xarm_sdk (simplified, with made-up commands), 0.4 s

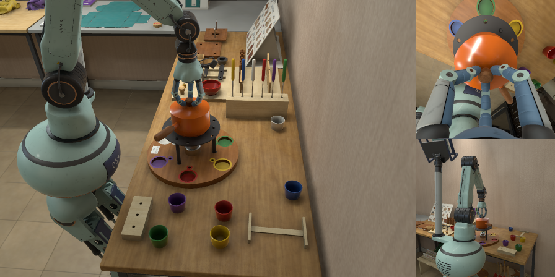R 344 83 239, -2 -1 -100, 0 -100 1, 22, tips 0 -18 146, 16 9 146, -17 10 146. Base. Camera 518 -928 882, -9 78 -62, 100 9 -3
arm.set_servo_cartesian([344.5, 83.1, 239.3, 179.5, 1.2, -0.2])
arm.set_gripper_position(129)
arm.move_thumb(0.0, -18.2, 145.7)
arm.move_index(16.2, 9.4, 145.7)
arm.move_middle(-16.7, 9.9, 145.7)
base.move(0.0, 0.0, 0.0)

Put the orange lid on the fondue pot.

arm.set_servo_cartesian([344.4, 83.0, 239.4, 179.5, 1.3, -0.2])
arm.set_gripper_position(115)
arm.move_thumb(0.0, -18.8, 145.7)
arm.move_index(16.7, 9.9, 145.7)
arm.move_middle(-17.3, 10.5, 145.8)
